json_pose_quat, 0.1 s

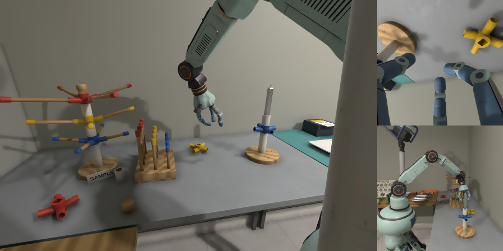R 554 108 171, 13 -41 -90, 89 44 -7, 37, tips 0 -49 146, 13 7 147, -13 8 146. Base. Camera -135 335 401, 93 -16 -33, -18 -98 -2
{"arm": {"position": [0.554, 0.108, 0.171], "rotation": [0.167, 0.507, 0.833, -0.143], "gripper": 0.037, "thumb": [0.000, -0.049, 0.146], "index": [0.013, 0.007, 0.147], "middle": [-0.013, 0.008, 0.146]}, "base": [0.000, 0.000, 0.000]}

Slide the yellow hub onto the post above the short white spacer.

{"arm": {"position": [0.562, 0.166, 0.141], "rotation": [0.168, 0.446, 0.873, -0.107], "index": [0.014, 0.008, 0.147]}}
